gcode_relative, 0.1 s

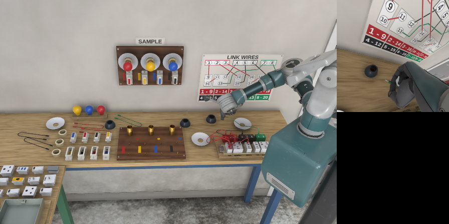R 539 -226 938, 8 -6 -99, 44 -89 9, 0, tips 17 38 106, 19 52 108, 6 44 67, -10 42 60, -22 40 54. Base. Camera -182 772 1916, 59 -51 -63, -63 -78 3

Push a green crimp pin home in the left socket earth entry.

G91 G1 X-6.6 Y2.3 Z6.8 A-0.4 B1.6 C-7.3 S0.0
